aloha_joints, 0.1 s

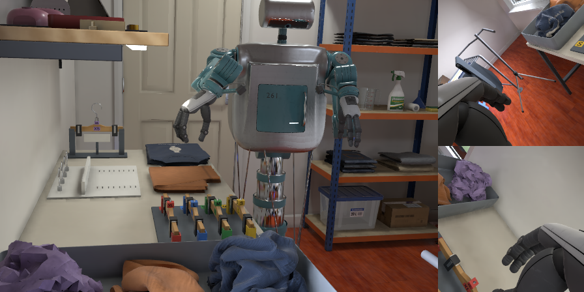R joints 77 17 -36 45 3 -98 70, 657 -374 284, 0 -3 -100, 38 -92 3, 35, tips 15 22 124, 24 72 126, 6 72 126. L joints 44 -4 -17 103 -3 -107 16, 544 118 267, 0 0 -100, -100 0 0, 96, tips 15 12 123, 21 -106 124, 4 -106 125. Torso joints 376. Base. Camera 1994 -431 548, -97 10 -21, 9 100 4
[0.771, -0.064, -0.298, 1.795, -0.047, -1.860, 0.288, 1.00, 0.015, 0.012, 0.123, 0.021, -0.106, 0.124, 0.004, -0.106, 0.125, 1.343, 0.298, -0.624, 0.793, 0.055, -1.714, 1.220, 0.36, 0.015, 0.022, 0.124, 0.024, 0.072, 0.126, 0.006, 0.072, 0.126, 0.376, 0.000, 0.000, 0.000]

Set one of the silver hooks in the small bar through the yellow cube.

[0.775, -0.063, -0.295, 1.784, -0.045, -1.855, 0.286, 1.00, 0.015, 0.012, 0.123, 0.021, -0.106, 0.124, 0.004, -0.106, 0.125, 1.353, 0.287, -0.626, 0.764, 0.053, -1.700, 1.220, 0.36, 0.015, 0.022, 0.124, 0.024, 0.072, 0.126, 0.006, 0.072, 0.126, 0.375, -0.024, -0.017, 0.032]
